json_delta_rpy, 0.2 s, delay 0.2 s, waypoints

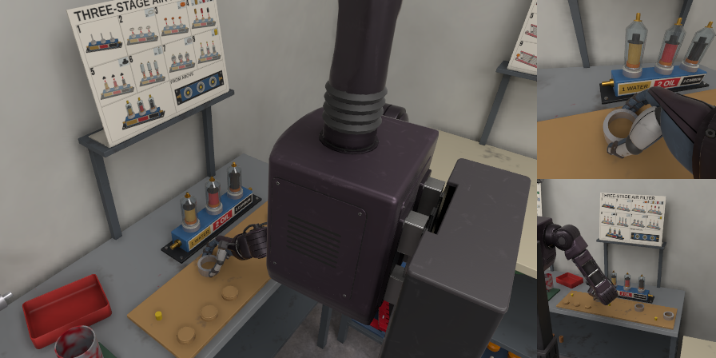R 437 -174 30, 39 44 -81, 75 -66 0, 54, tips 13 3 104, 20 70 105, 5 70 105, -8 34 55, -18 33 50. Base. Camera -91 410 852, 42 -70 -58, -85 -53 2

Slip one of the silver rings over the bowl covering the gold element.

{"arm": {"position": {"x": -0.1, "y": -0.5, "z": 9.7}, "grip": 0.47, "thumb": {"thumb_x": 1.1, "thumb_y": 23.2, "thumb_z": -1.0}, "index": {"index_x": -0.9, "index_y": -12.6, "index_z": -1.2}, "middle": {"middle_x": -0.1, "middle_y": -12.3, "middle_z": -2.2}, "ring": {"ring_x": 0.0, "ring_y": 0.0, "ring_z": -3.9}, "little": {"little_x": 0.3, "little_y": 0.0, "little_z": -3.3}}, "base": {"forward": 0.9, "left": 0.6, "turn_left": 0.0}}
